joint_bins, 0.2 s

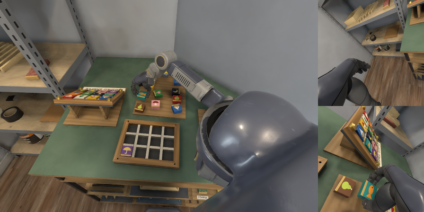R joints 68 58 -67 81 70 -71 -26, 540 -355 63, 0 0 -100, 89 46 0, 38, tips 15 19 124, 24 72 125, 7 72 125, -10 40 59, -21 40 54. L joints 88 63 -55 126 69 -99 20, 373 340 204, 0 0 -100, -100 0 0, 96, tips 15 12 123, 21 -106 124, 4 -106 125, -13 -107 122, -28 -104 102. Torso joints 581. Base. Head -43 49. Camera 90 -53 590, 48 -45 -76, -68 -73 0

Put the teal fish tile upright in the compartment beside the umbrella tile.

135 125 126 161 125 115 145 61 128 128 128 128 128 128 128 128 128 128 128 128 128 128 128 128 128 128 128 128 128 128 255 128 128 128 128 128 128 128 128 128 128 128 128 128 128 128 128 128 128 128 128 128
